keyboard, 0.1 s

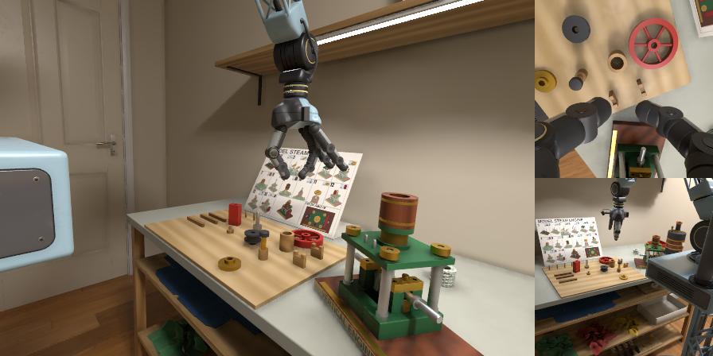R 72 75 651, 5 100 1, 95 -5 30, 23, tips 0 -25 175, 30 121 160, 0 22 178, -30 122 159. Camera 1096, 1 15 99, 100 -5 0

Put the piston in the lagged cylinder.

> a14 f8 w24 q3 z2
